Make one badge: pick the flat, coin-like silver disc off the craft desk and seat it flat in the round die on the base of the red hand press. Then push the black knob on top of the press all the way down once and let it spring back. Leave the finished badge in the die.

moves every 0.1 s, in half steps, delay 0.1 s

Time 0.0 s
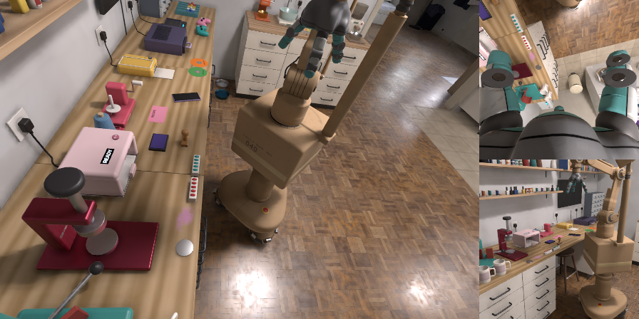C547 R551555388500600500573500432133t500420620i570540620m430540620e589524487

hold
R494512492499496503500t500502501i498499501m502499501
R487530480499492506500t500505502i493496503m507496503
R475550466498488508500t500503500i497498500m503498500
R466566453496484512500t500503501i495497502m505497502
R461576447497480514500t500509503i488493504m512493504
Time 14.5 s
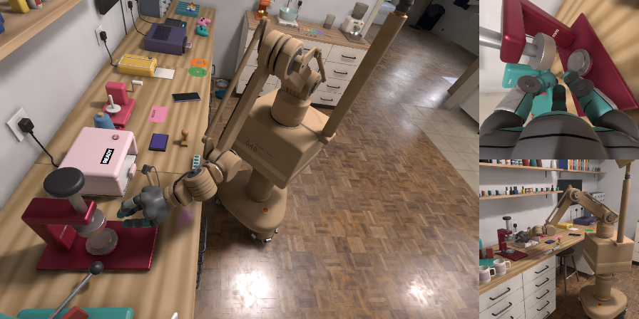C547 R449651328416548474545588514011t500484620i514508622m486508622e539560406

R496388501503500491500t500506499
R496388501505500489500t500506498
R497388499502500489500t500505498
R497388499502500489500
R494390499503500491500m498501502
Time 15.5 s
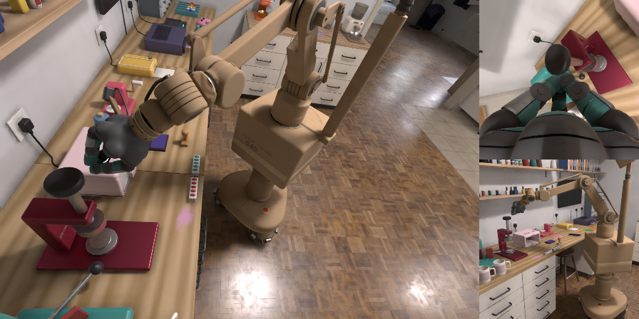C547 R439597325427565478562576519002t500492618i511506621m488507621e545543421

R424506477t500501500i497498499
R447526486
R473536492i496498497
R491522497i494497496
hold
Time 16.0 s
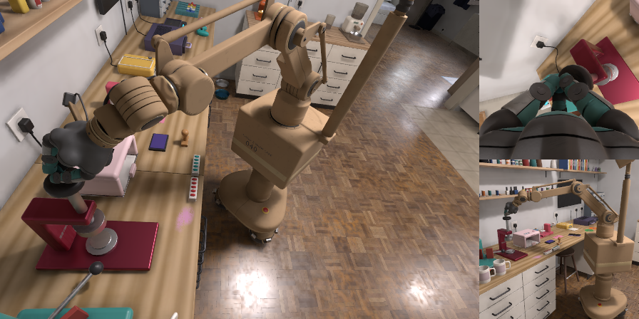C547 R427602321427565478562576519001t500491619i509505620m488507621e537552415

R501500502i499499499m499500500
Rt500501499i498499499m501500500
R500502500
R500514500
R500528500
R500544500t500501499
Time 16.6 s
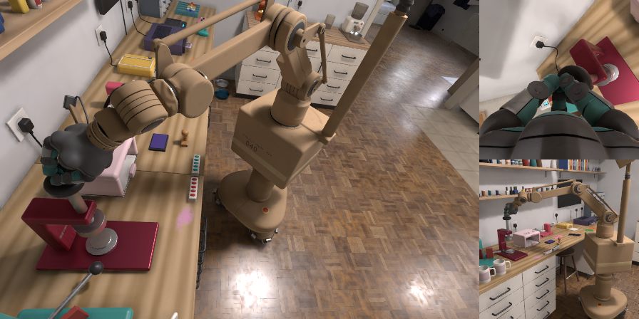C547 R427605321427564478562576519001t500491619i509505620m489507621e536553415

R500556500t500499500i497498497
R498562501t500501499i494497495m501499499
R499564503
R499566503t500502499i495497496
R497566502502500499500
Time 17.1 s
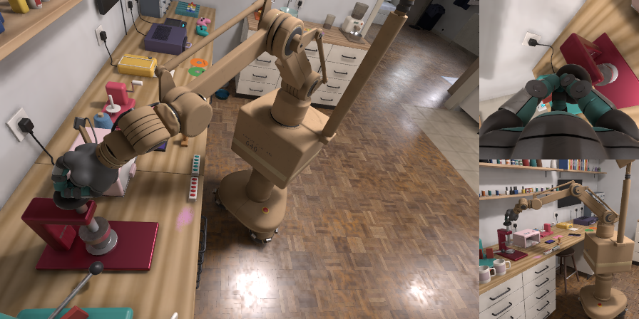C547 R427619321427564477561577518000t500491618i509505619m491505619e535556412

R496558501t500501499
R496546501
R496540501
R497536502
Rm499501501
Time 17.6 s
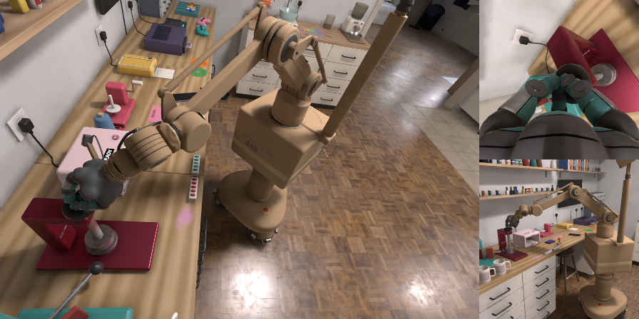C547 R428629321426564477561577518000t500490618i509505619m492505619e533560410

R496522501t500501499i496498497
Ri497498497
Rt500500499m497502502
hold
Ri497498497
hold
Ri497499497m496502502
Rt500500499
Ri498499498
R493502500i498499498
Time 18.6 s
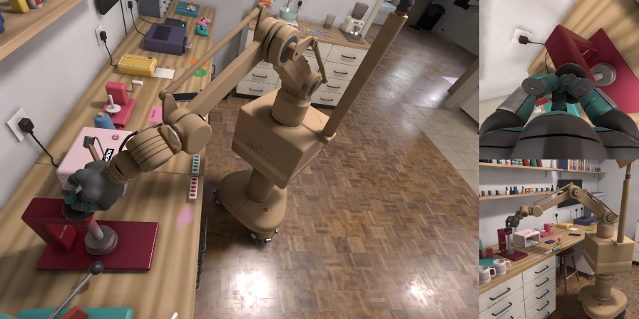C547 R428629321426563477561577518000t500489617i509505617m492504618e533560410

R493478500m496503503
R494450502
R494432502
R494422499i498499498
R494420499t500497502
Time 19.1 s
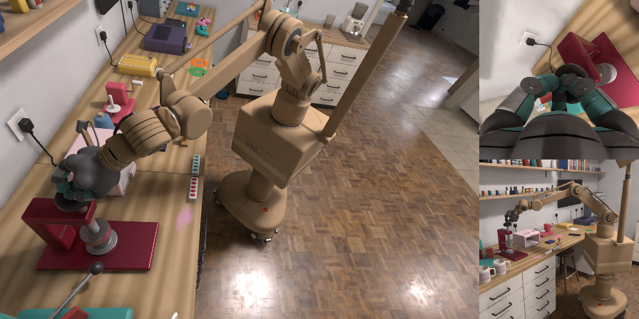C547 R428614321427564477562576519000t500489617i510506618m492505618e536554414

R497418499t500492504i506504503m487507506
R501416502t500475509i529517510m464521509
R531434510t500453508i554531505m447531504
R567460520t500440499i552530500m447531495
R591482527t500453494i540523492
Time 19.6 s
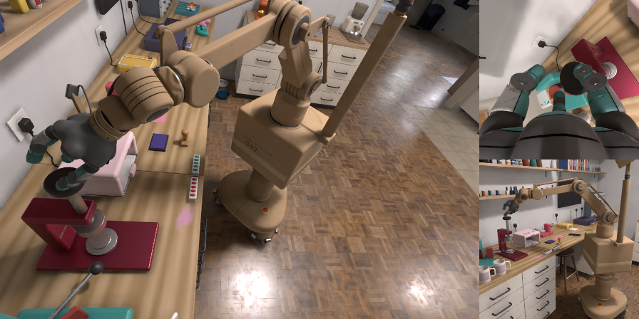C547 R434596324427565478562576519092t500446627i549528627m449529627e542545419

R598498530t500472492m480512492
R598504530
R600504529t500496498i505503497
R586504526m499501499
R565504521
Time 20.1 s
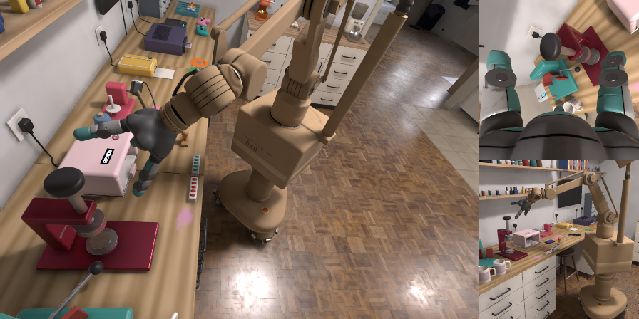C547 R460596332427564477561577519133t500419619i567539621m430541619e557532431

R539502512
hold
Rt500501500i502501498
hold
R500500500
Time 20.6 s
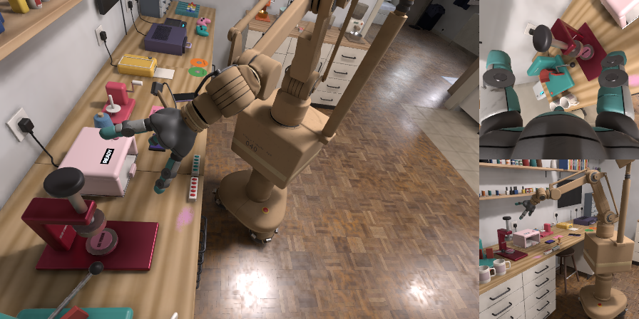C547 R465596333427564478562576519133t500420620i567539621m430540619e560531433

hold
hold
hold
hold
hold
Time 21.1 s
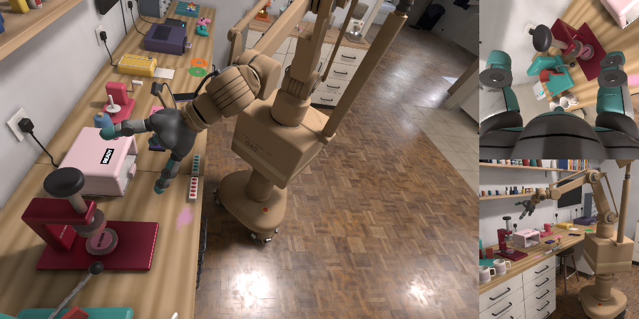C547 R465596333427565478562576519133t500420619i566538622m430540619e560531433

hold
hold
hold
hold
hold
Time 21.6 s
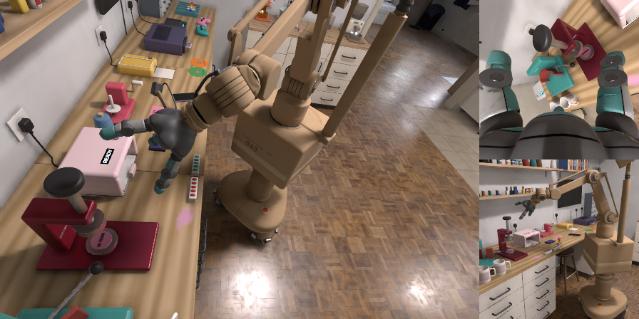C547 R465596333427565478562576519133t500420619i566538622m430540619e560531433

done
